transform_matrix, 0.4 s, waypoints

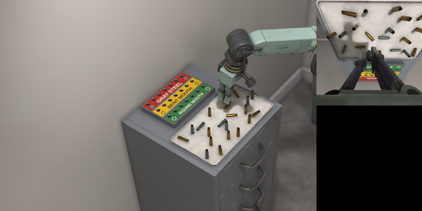R 673 -47 869, 22 0 -98, 0 100 0, 9. Base. Camera -60 950 1998, 54 -50 -68, -74 -66 -10
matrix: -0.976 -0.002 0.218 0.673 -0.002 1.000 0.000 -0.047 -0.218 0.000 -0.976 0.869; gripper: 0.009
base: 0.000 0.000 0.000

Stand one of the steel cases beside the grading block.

matrix: -0.974 -0.001 0.225 0.828 -0.002 1.000 -0.002 -0.100 -0.225 -0.003 -0.974 0.869; gripper: 0.007
